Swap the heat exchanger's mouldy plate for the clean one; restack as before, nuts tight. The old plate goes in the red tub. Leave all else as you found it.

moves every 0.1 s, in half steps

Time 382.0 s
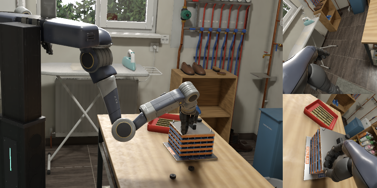C516 R556652639500600500534500594017t514530624i524562625m506563625r491540559l479540553e490636589 L373596743500600499447500415096t515512623i521394624m504394625r487393622l472396602e315606708

R500500500500610500500t505526490i498489496m500487494l500501498
R500500500500612500500l500501498
R500500500500612500500r499501499
R498500500500610500500
R498500498498610500500
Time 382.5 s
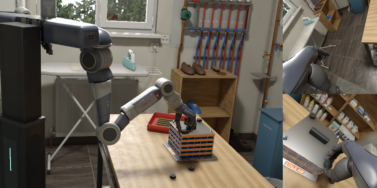C516 R556652639500600501598500519017t514531624i524562625m507563625r490542557l478541551e475645602 L373596744500600499447500415096t515512623i521394624m504394625r487393622l472396602e315606708

R500500498498612502500i497488496r500501499
R500500498498612502500e563484512
R500500498500606500500
R500498498500574498500
R498498498498538500500t504520494i498491497m499490496
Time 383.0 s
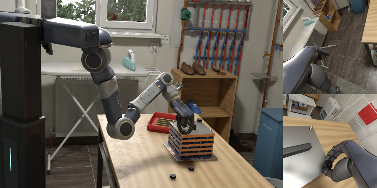C516 R556652639501600500579500438017t514530624i524562625m507563625r490542556l478541551e487642608 L374596744500600499447500415096t515512623i521394624m504394625r487393622l472396602e315606707

R498498498500514502500t502507498i500497499m500496499
Rt500499500i500501500m500501500
R498498498500500500500t500498500i500502500m500502500
Rt500497500i500503500m500503500
Rt500497500i500504500m500504500
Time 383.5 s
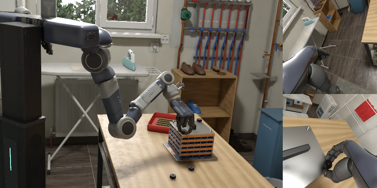C516 R556651639500600500576500435023t514527624i524565625m507566626r490542556l478541551e488641608 L373596743500600499447500415096t515512623i521394624m504394625r487393622l472396602e315606707

hold
Rr500499502l500499502
R500500498500494500500t501499500r500499504l500499503
R500502498500460500500m499500500l501497504
R498502498500424500500t501500500r500499506l501499505e448518473
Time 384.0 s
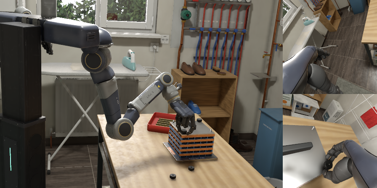C516 R556652639500600500588500452028t515525624i524568625m507569626r490541560l479539555e486642607 L374596744500600499447500415096t515512623i521394624m504394625r487393622l472396602e315606707

R496500497502408500500
R498500498502404500500r500499505l500500503
R500500498500404500500r500500502
R500500498500404498500l500500501
R500500498500404498500l500500501
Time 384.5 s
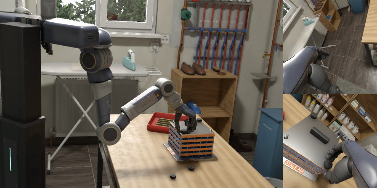C516 R556652639500600499592500539028t515525624i524568625m506568625r490540565l479539559e475645602 L373596744500600499447500415096t515512623i521394624m504394625r487393622l472396602e315606708

R500500498502404500500e528484461
R498500498502404500500
R499500496500410500500r500500501
R499498496500444500500
R500498498502480500500
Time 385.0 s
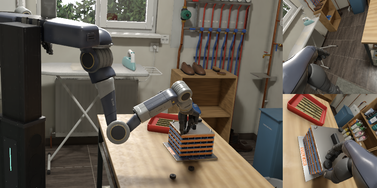C516 R556652639500600500546500589028t515525624i524568625m506568626r490540566l479539559e485640593 L374596743500600499447500415096t515512623i521394624m504394625r487393622l472396602e315606707

hold
hold
R496486497t500498500i500503500m500502500
R497472493500504500500
R493462474500516500500
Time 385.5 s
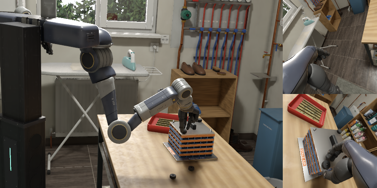C516 R556648638500600500548500588031t515524624i524570625m506570626r490540566l479539559e486639592 L374596744500600499447500415096t515512623i521394624m504394625r487393622l472396602e315606708

R485460450500534500500
R476474416500556500500e454524526
R468496392500572500500e434536558
R467530389500574502500e419534578
R469562398500570502500e415526579
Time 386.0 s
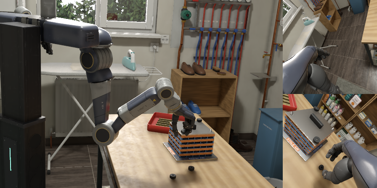C516 R549647614500600501588499548032t515523624i524571625m506570626r490540566l479539559e473645602 L373596743500600499447500415096t515512623i521394624m504394625r487393622l472396602e315606708

R471588407498562502500e410516574
R476604414498556502500
R480604427498548502500
R481594439498540500500
R487566461498526500500
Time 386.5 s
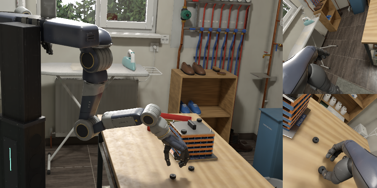C516 R543673594500600501600500504032t515523624i524571625m506570626r490540566l479539559e452647617 L373596744500600499447500415096t515512623i521394624m504394625r487393622l472396602e315606708

R494540480498512500500
R498520491498504500500
hold
hold
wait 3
R502500498
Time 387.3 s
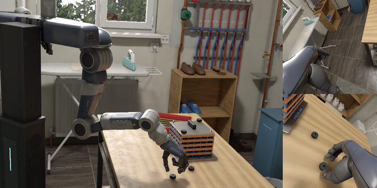C516 R543676593500600500600500501032t515523624i524571625m506570626r490540566l479539559e450647619 L373596744500600499447500415096t515512623i521394624m504394625r487393622l472396602e315606708

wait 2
R500500498
hold
R500502498
R498508498
R496516499
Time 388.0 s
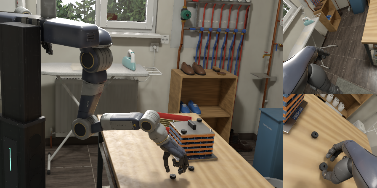C516 R543677593500600500600500501032t515523624i524571625m506570626r490540566l479539559e450647619 L373596744500600499447500415096t515512623i521394624m504394625r487393622l472396602e315606708

R496526499
R498530500
R498524500
R498514500t500505500i500496500m500495500
R500506498t500506500i500495500m500494500
